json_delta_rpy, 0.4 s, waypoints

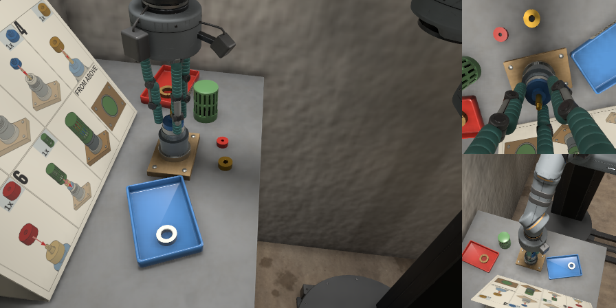R 560 -118 97, 0 0 -100, -49 87 0, 35. Base. Camera 438 352 485, 2 -71 -70, -99 -9 7

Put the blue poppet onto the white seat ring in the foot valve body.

{"arm": {"position": {"x": -0.9, "y": -0.3, "z": 0.0}, "grip": 0.38}, "base": {"forward": 0.0, "left": 0.1, "turn_left": 0.0}}
